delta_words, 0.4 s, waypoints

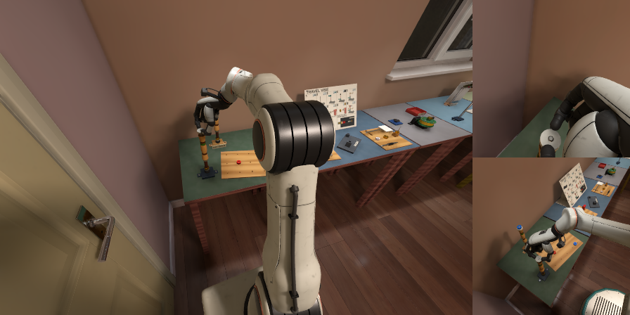R -158 459 677, -31 93 -20, -53 0 85, 16, tips 25 40 155, 25 90 156, 9 64 89, -14 60 80, -31 59 73. Camera 738, 0 67 74, 100 0 0

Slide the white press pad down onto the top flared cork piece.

R down 10 cw 1 close 16t501507498i501494498m500500500r500500500l501500500
